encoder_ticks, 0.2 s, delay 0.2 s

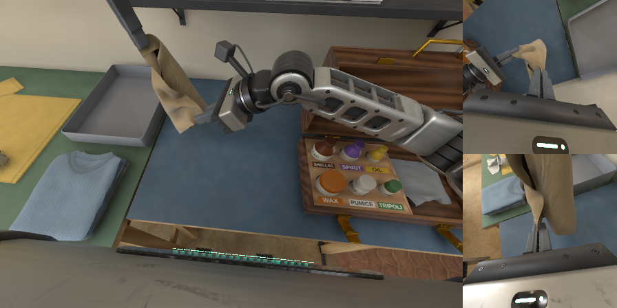R joints 62 27 -72 113 -112 51 -1, 388 98 187, 13 78 -61, 99 -16 1, 2. L joints 119 51 -95 107 111 -92 17, 417 188 336, 11 -12 -99, 66 75 -2, 2. Torso joints 428. Base. Head 5 58. Camera 109 6 486, 53 5 -85, 9 -100 0
2748,2351,1226,3338,774,2628,2037,2,3397,2625,972,3266,3310,997,2237,2,428,0,0,2048,2105,2707

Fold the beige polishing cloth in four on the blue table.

2902,2322,1244,3295,930,2836,2033,0,3369,2714,985,3301,3308,1065,2038,5,427,0,0,2048,2104,2707
